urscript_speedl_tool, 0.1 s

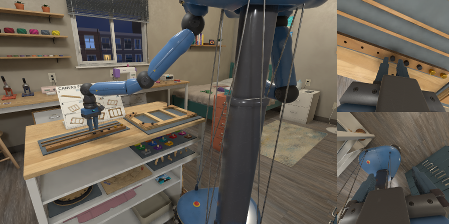R 521 357 1162, 0 100 0, 99 0 11, 94. L -438 406 949, 0 100 0, 63 0 78, 23. Base. Camera 472, 0 31 95, 100 1 0

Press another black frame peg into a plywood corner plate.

speedl(in_tool([0.000, 0.000, 0.000, 0.00, 0.00, 0.00]), a=5) # right
rq_move(1) # right
speedl(in_tool([0.004, -0.003, 0.074, 0.00, 0.00, 0.00]), a=5) # left
rq_move(192) # left
set_base([0.000, 0.000, 0.00])
